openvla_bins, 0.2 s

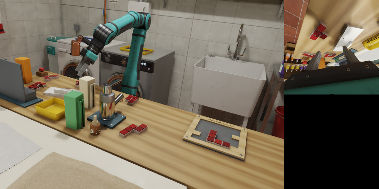R -320 -118 1079, -58 80 12, 38 40 -84, 70. Camera 441, 8 -91 -40

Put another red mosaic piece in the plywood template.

97 124 141 127 118 127 163
